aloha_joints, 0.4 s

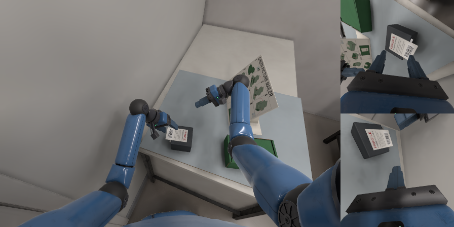R joints 19 35 66 53 -109 14, 617 -218 216, 4 78 -62, 29 59 76, 0. L joints -20 18 94 30 -97 17, 519 -58 176, 4 -54 -84, 20 83 -53, 59. Torso joints 825. Base. Camera 104 -9 863, 59 -7 -80, -12 -99 0
[-0.342, 0.317, 1.648, 0.525, -1.690, 0.293, 0.63, 0.323, 0.607, 1.152, 0.924, -1.896, 0.241, 0.00, 0.825, 0.000, 0.000, 0.000]

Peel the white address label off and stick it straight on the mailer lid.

[-0.304, 0.476, 1.335, 0.515, -1.764, 0.135, 0.63, 0.324, 0.604, 1.158, 0.925, -1.899, 0.243, 0.00, 0.825, 0.000, 0.000, 0.000]
